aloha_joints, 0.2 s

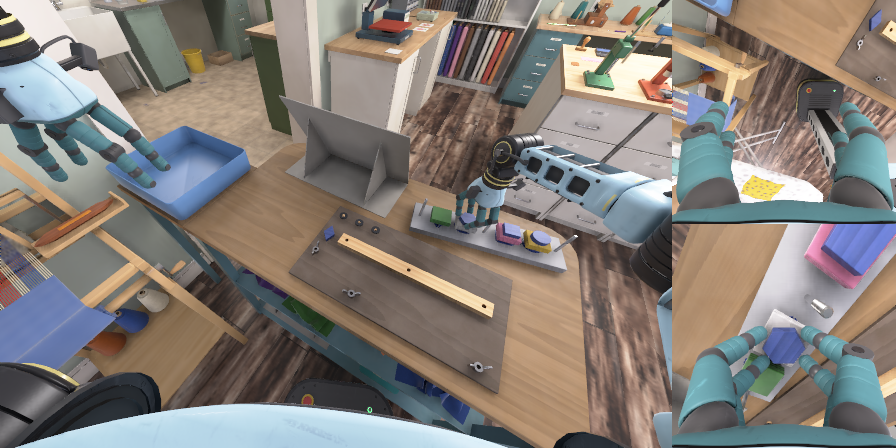R joints 88 39 -104 57 -83 76 1, 593 -325 65, 0 0 -100, -96 -28 0, 34, tips 19 -25 130, 19 25 131, -19 25 131, -19 -25 131. L joints 154 75 -121 109 115 -115 125, 363 360 363, 0 0 -100, 0 -100 0, 112, tips 19 66 131, 19 -66 131, -19 -66 131, -19 66 131. Torso joints 700. Base. Camera 129 8 574, 62 7 -78, 11 -99 0
[2.690, 1.317, -2.106, 1.909, 2.011, -2.004, 2.188, 1.00, 0.019, 0.066, 0.131, 0.019, -0.066, 0.131, -0.019, -0.066, 0.131, -0.019, 0.066, 0.131, 1.541, 0.683, -1.816, 1.002, -1.450, 1.334, 0.021, 0.30, 0.019, -0.025, 0.130, 0.019, 0.025, 0.131, -0.019, 0.025, 0.131, -0.019, -0.025, 0.131, 0.700, 0.000, 0.000, 0.000]

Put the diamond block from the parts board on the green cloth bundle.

[2.690, 1.317, -2.105, 1.909, 2.011, -2.004, 2.188, 1.00, 0.019, 0.066, 0.131, 0.019, -0.066, 0.131, -0.019, -0.066, 0.131, -0.019, 0.066, 0.131, 1.541, 0.683, -1.816, 1.002, -1.450, 1.335, 0.021, 0.34, 0.019, -0.027, 0.131, 0.019, 0.027, 0.131, -0.019, 0.026, 0.131, -0.019, -0.027, 0.132, 0.700, 0.000, 0.000, 0.000]
